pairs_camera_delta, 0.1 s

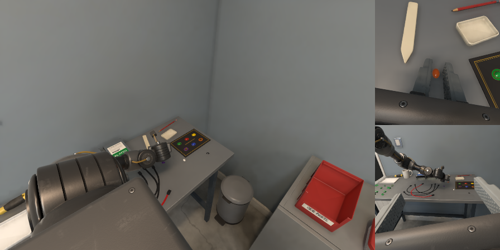R 407 175 258, -77 -33 54, 62 -59 52, 110. L -159 125 941, -21 4 98, 96 -17 21, 19. Camera 709, 0 -79 -61

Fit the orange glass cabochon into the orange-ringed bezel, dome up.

R: position x=+0 y=+0 z=+0 | L: position x=+0 y=+3 z=+6 rotation rx=+0.0 ry=+2.8 rz=+2.1 grip=-1
